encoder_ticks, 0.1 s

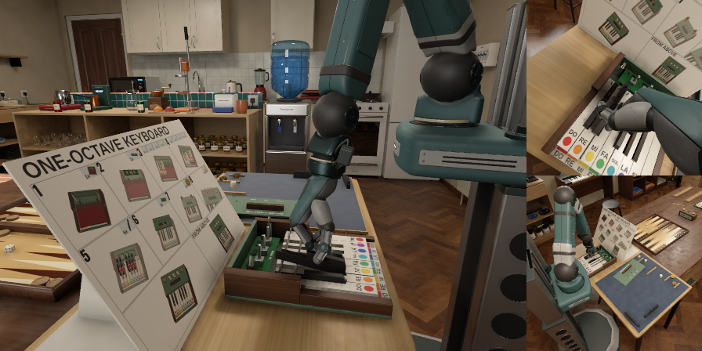R joints -56 33 131 6 51, 241 332 59, -52 6 -85, 85 14 -51, 0, tips 55 61 107, 20 45 120, 6 40 64. Torso joints 635. Base. Camera 163 828 341, 37 -89 -28, -93 -38 -1
1412,2423,3543,2120,2628,0,55,61,107,20,45,120,6,40,64,635,0,0,2048

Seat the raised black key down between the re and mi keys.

1409,2428,3541,2116,2631,0,55,60,107,20,45,119,6,40,64,635,0,0,2048
